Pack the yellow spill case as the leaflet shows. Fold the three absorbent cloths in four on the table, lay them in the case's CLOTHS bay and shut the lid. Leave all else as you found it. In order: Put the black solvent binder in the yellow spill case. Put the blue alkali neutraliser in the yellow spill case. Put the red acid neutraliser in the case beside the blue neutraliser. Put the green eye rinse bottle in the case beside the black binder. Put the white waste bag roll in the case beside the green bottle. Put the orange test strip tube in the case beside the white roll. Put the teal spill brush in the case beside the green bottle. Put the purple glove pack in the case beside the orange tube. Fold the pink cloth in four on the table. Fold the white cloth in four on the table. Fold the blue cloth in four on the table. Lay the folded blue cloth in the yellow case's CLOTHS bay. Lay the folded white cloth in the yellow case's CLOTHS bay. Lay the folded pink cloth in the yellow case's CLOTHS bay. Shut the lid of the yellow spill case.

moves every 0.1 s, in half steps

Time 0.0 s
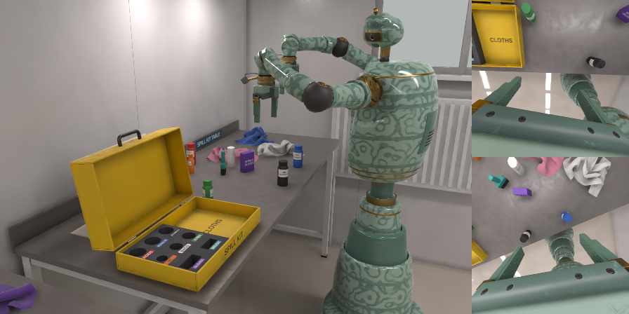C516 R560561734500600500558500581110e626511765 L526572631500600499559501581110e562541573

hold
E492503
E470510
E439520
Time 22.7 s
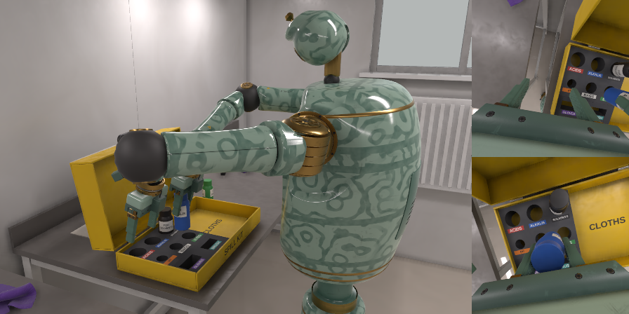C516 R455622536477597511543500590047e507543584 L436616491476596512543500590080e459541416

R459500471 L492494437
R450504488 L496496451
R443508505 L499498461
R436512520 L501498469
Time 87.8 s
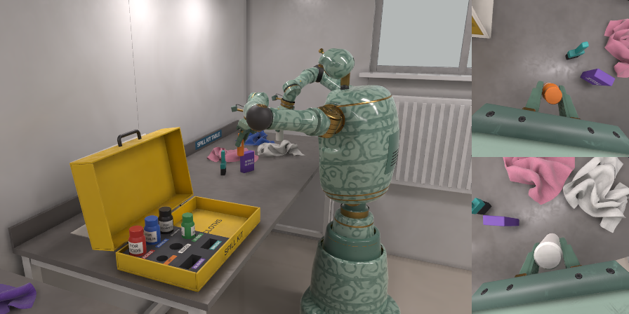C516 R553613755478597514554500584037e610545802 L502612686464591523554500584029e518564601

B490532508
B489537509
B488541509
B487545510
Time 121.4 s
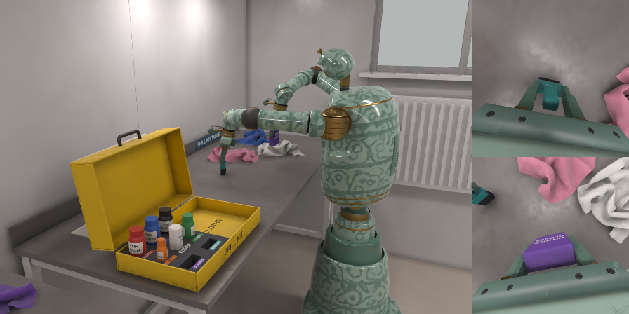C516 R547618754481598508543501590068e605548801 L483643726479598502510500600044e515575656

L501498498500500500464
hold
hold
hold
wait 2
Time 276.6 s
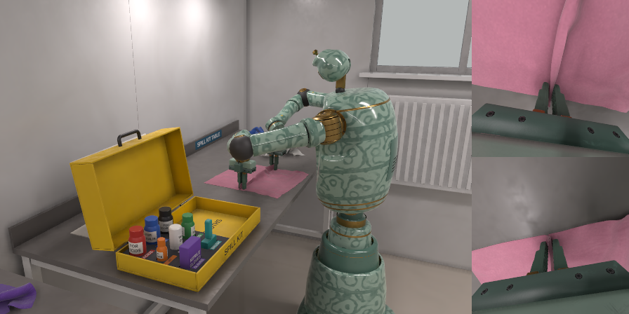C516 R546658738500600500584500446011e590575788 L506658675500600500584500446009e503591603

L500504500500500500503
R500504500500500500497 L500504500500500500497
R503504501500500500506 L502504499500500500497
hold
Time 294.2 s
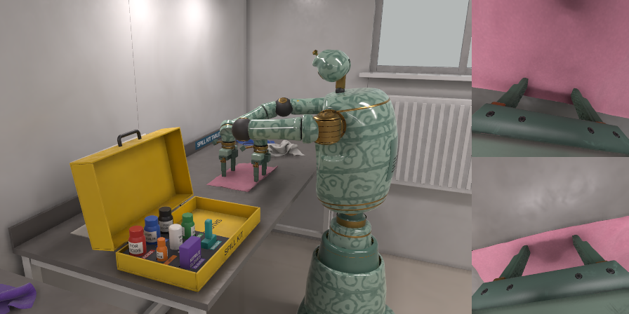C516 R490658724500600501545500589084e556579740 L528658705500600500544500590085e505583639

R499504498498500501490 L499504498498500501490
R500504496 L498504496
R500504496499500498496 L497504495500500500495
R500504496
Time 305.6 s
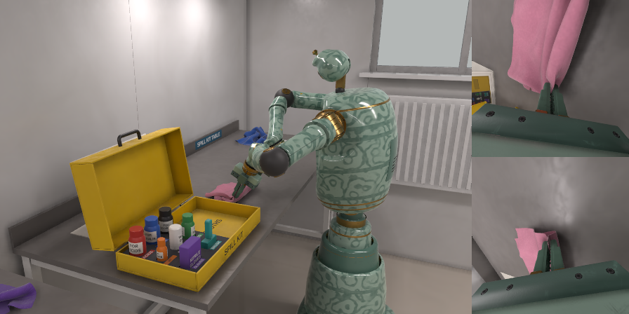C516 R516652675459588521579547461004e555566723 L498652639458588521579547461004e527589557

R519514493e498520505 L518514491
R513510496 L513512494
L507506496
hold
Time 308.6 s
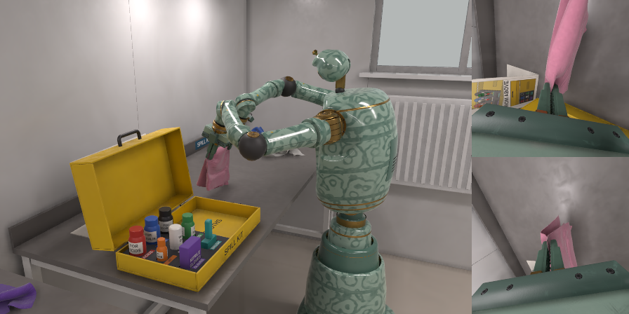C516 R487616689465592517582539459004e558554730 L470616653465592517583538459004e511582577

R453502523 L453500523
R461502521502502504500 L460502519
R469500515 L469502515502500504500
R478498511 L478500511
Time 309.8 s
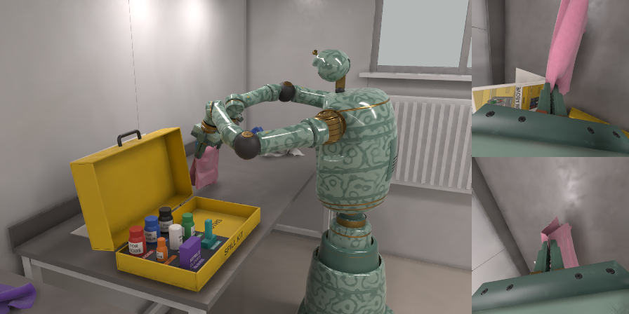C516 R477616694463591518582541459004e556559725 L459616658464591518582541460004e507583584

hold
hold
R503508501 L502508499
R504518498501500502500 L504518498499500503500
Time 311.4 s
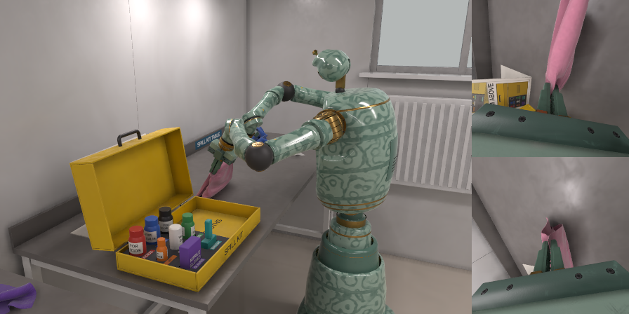C516 R493631686458588520579547461004e556559731 L476631650458588521579547461004e517588569

R536520482e499504498 L536520482
R536524482e499506498 L534526483500500500500
R534526483 L532528484
R532528484 L532528484
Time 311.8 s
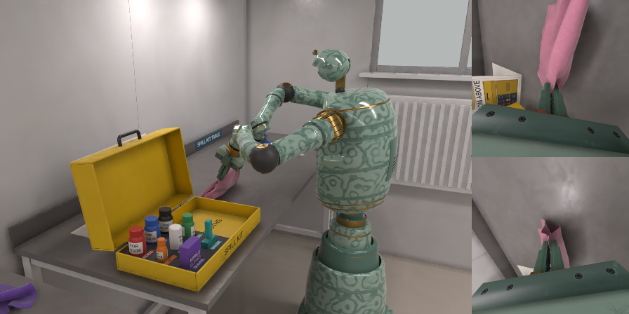C516 R501636682457588520579547461004e556560730 L483636646458588521579547461004e521589564

R532528484 L534526483
R535526485 L534526483
R535526485 L532528484
R534528483 L532528484
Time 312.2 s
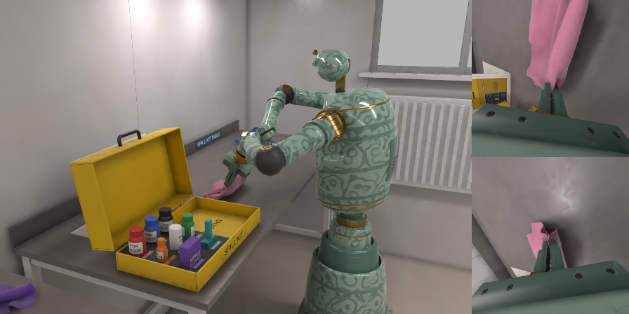C516 R508642679458588520579547461004e556563728 L490642643458588521579547461004e524589560

R532528484 L532528484
R532528484 L532528484
R532528484 L532528484498500501500
R531528485 L530528483
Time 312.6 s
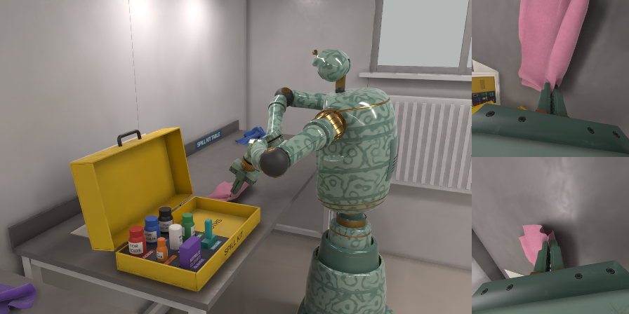C516 R515648675458588520579547461004e555566725 L497649639458588521579547461004e528589557

R530526488 L528526484
R524522490 L525522488
R518516491 L519516493
R513510494 L513512494
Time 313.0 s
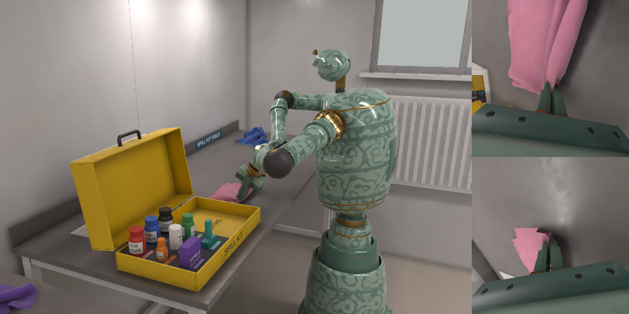C516 R520653673458588520579547461004e555568723 L502653637458588521579547461004e530590555

hold
R504502500
hold
hold
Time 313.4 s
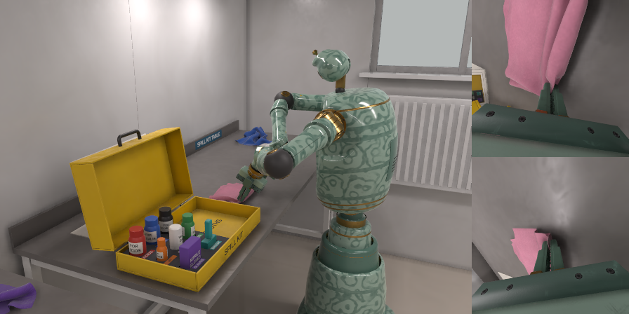C516 R521654672458588520579547461004e554569723 L503654636458588520579547461004e530590554

R502498499499500498510 L502498499500500500510
R504498498501500497511 L504498498499500498511
R504498498501500497500 L505498497
R504496498498500496507 L505498497499500498507
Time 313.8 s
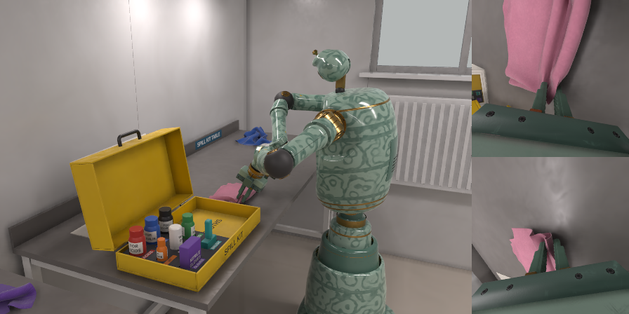C516 R521654672459589521580546461015e554569722 L503654636459589520580546460015e530590554

R504496498 L506498499
R504498498499500498500 L504496500499500498500
R504498498
hold
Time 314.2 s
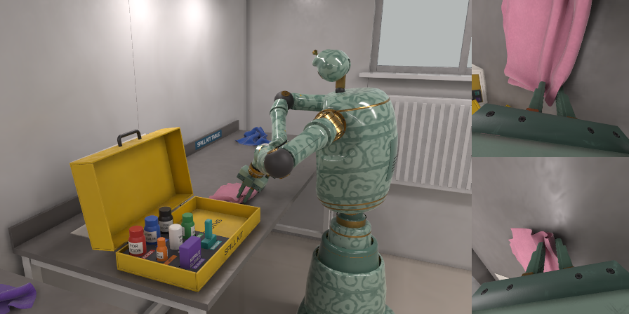C516 R522654672461590520581544461022e555569723 L504654636460589520580545460022e530589554

hold
hold
R505494497497500495500 L506492499497500495500
R511486495496500491500 L512486497497500490503
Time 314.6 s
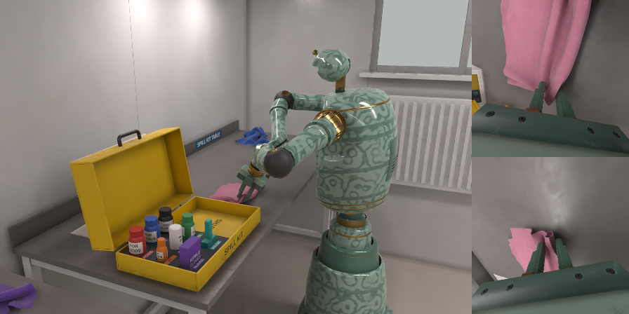C516 R522653671463591519582542460022e555569723 L505653636462591519581542460022e530589554

R515478495494500487500 L515478495495500485500
R517472494492500484503 L516472492492500484500
R517468494491500482500 L517466494491500482500
R513462494490500480500 L515462495490500480500
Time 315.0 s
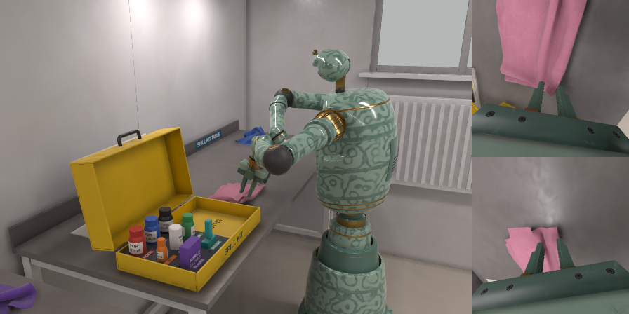C516 R526647670474596513586529458025e555567727 L508647634474596514586529458025e529587554

R509458496490500480500 L510458497490500480500
R506458499490500480500 L506456499490500480500
R507460505490498480500 L504458500490500480500
R506462513491498482503 L502462504491498482503e475486521
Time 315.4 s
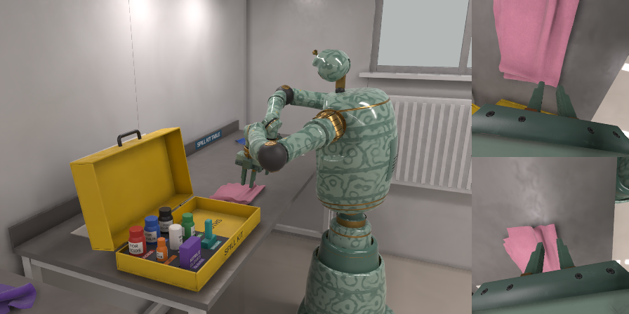C516 R527638670488599506589513457025e556564732 L509638634488599507589514456026e526585557

R507468523495492489500 L502468508494496487500e477486518
R508474534497486495505 L501472511496496493500e482494518
R511478541500484496500 L501478511498496496500
R511482546500484496500 L502482513498494496504
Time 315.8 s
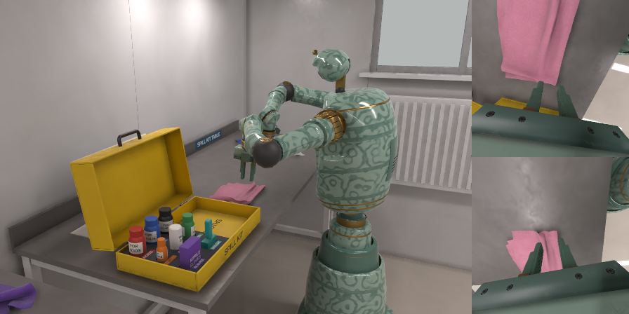C516 R529632678493600503594508466030e558561741 L509632636493600504591508459032e522583561

R510482548500482496500 L500482513498494496500
R510482548500482496503 L500482513498494496500
R510482548501484497500 L500482513498494496500
R512484548501484497500 L500482513499494498503
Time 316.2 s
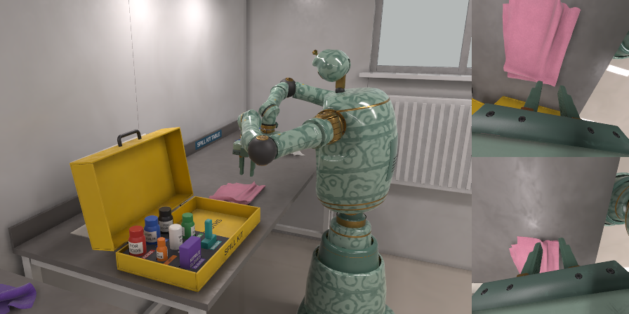C516 R531629688495600502597506478033e562557751 L509629639496600502593505463035e518582565

R512482548500484496500 L500482513499494498500
R510482548500484496504 L502482513498494496500
R510482548498482496500 L502482513500496496500
R511482550498482496500 L500482513498496496504
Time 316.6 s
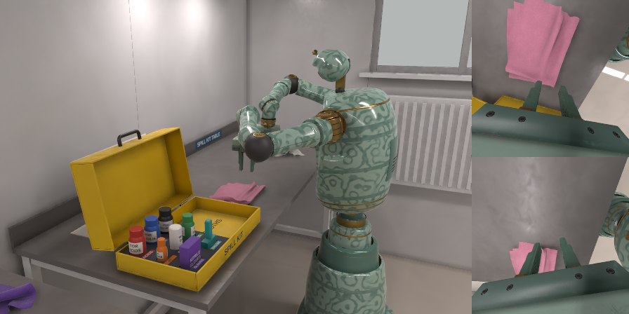C516 R533625699497600500600503491037e567554760 L509625641498600502594503467039e516580568

R512482548500484496500 L500482513499494498500
R512484548501484497500 L502484513499494498500
R509486542501486497500 L501486511498494496500
R509486536501488497503 L501486511
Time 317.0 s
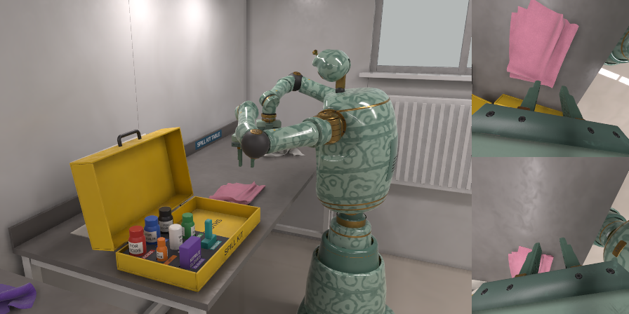C516 R536622709499600500600501502037e573552768 L509622644500600500596500471039e513579572

R506490526501490497500 L499490507499498498500
R504492518501494497500 L500494504
R504496509 L501496502500498500500
hold
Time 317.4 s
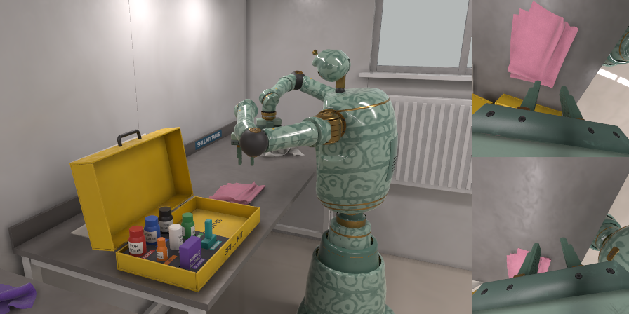C516 R537621712501600500600499506040e576551770 L509621645500600500596500472039e512578574

hold
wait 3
R500498500 B500497500
B500487500
B500474500
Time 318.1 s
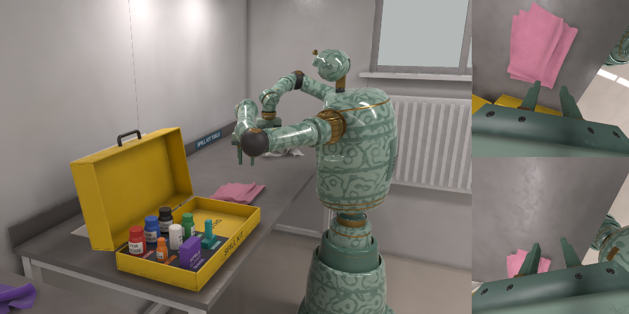C516 R537620713501600501600499506040e577551772 L509621646501600500596499472039e513578576

L505496506500500500500 B501462500
B501453500
B501446501
B500445501
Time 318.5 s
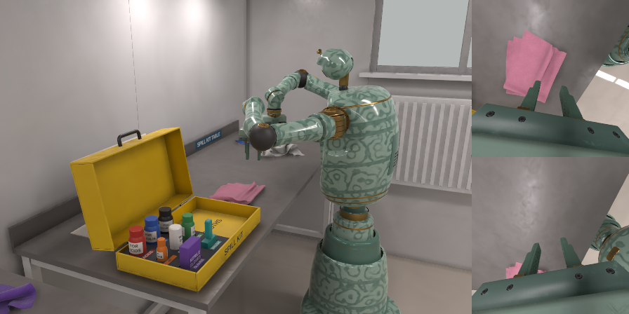C516 R545620732501600500600499506040e585551790 L518620664501600500596499472039e522578593

B500446500
B501452500
B501461500
B500473500
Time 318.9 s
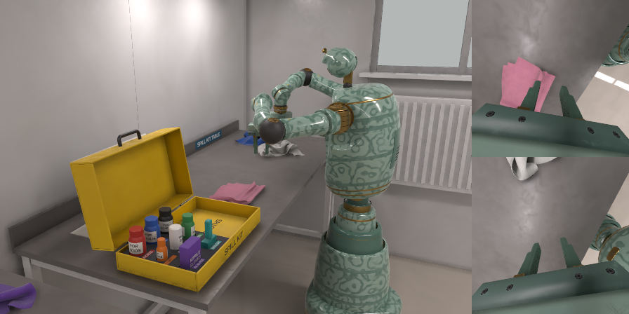C516 R555620751501600500600499506040e594551809 L527620683501600500596499472039e531578611

B500486500
hold
hold
hold
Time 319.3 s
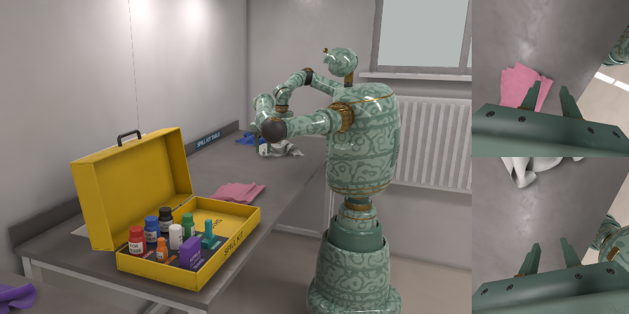C516 R556620753501600500600499506040e595551812 L529621686501600500596499472039e532578615

hold
hold
hold
R506502513500502500503
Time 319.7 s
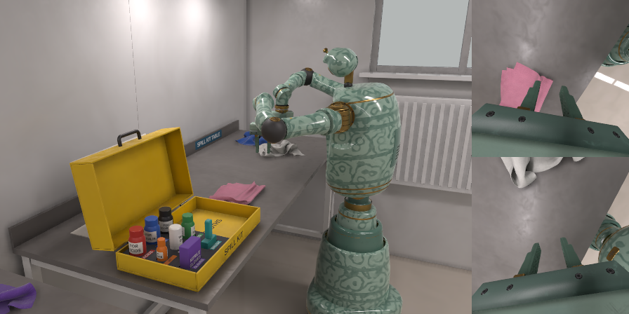C516 R556620753501600500600499506040e595551812 L529620686501600500596499472039e532578615

R512504530500506500505
R517504545500508500500
R521506557500510500504
R524508564500512500500
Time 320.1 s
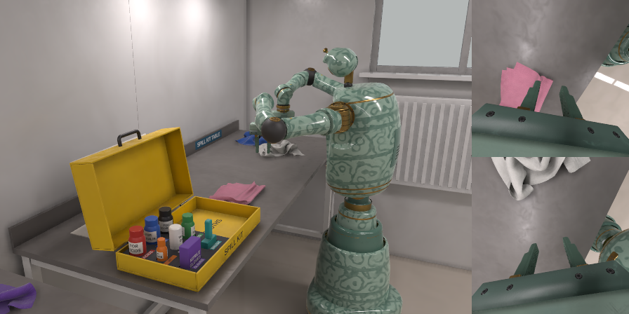C516 R559622762501600500600499501049e602552819 L529620686501600500596499472039e532578614

R525508566500514500504
R525508566500514500500
R525508566502512499503
R525506566502512499500
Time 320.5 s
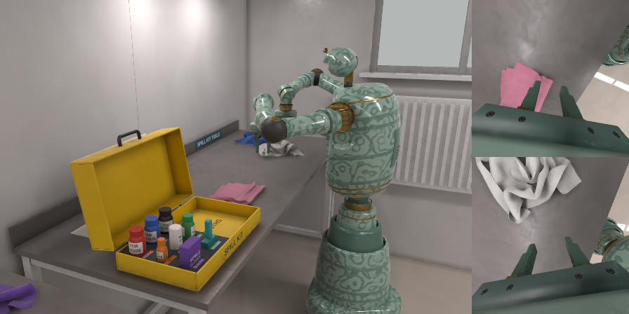C516 R565624777500600500600500491056e613553828 L529620686501600500596499472039e532578614

R525506566502512499503
R523506560501512502500
R519506548501510502500
R515504535502506499500
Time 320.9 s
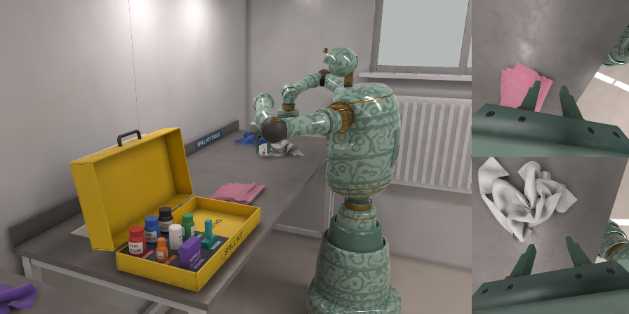C516 R569625789499600500598500482059e624555834 L529620686501600500596499472039e532578614

R510502524502504499500
R504502513
hold
hold
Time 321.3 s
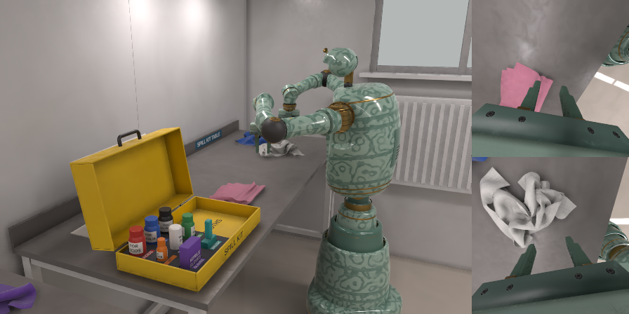C516 R571626793500600500598500481059e627556835 L529620686501600500596499472039e532578614

hold
R509498505 L503500516500504500500
R517498512 L508502534501510502500
R524498522 L509504551503516501500
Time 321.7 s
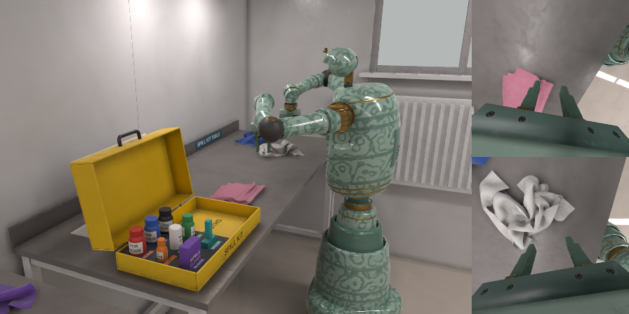C516 R573626794500600500598500481059e629556836 L530621691500600501595500468039e530578618

R529498524 L510506562504518503500
R533500526 L512506570504520503500
R536500527499502498500 L514506573504522503500
R536498529 L514506575504522503500
